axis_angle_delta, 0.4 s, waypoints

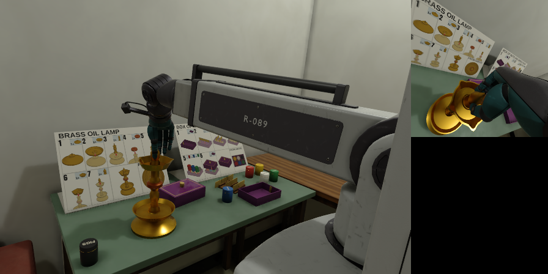R 654 130 259, 0 0 -100, 92 -39 0, 25, tips 15 25 123, 21 66 123, 4 64 124, -12 62 120, -28 64 108. Base. Camera -84 381 493, 84 -49 -22, -49 -87 6

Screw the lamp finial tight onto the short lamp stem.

position: 0.0 0.0 -0.1; rotation: 0.01 -0.02 -1.00 2.1; gripper: 0.7; thumb: 0.2 2.7 -1.0; index: -0.1 -1.4 -0.4; middle: 0.0 -0.8 -0.4; ring: 0.0 -0.2 0.0; little: 0.0 -0.2 0.0
base: 0.0 0.0 0.0
